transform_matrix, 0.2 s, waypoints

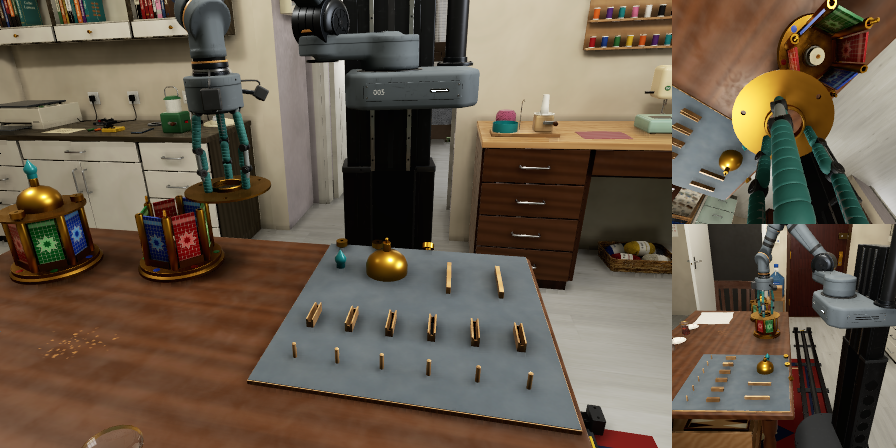R 356 -321 190, -1 1 -100, -27 -96 -1, 66. Base. Camera 1176 -21 430, -92 -10 -37, -9 100 -4
matrix: 0.963 -0.269 -0.009 0.356 -0.269 -0.963 0.015 -0.321 -0.013 -0.012 -1.000 0.190; gripper: 0.066
base: 0.000 0.000 0.000

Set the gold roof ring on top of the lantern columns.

matrix: 0.962 -0.274 0.002 0.355 -0.274 -0.962 0.002 -0.333 0.002 -0.002 -1.000 0.187; gripper: 0.057
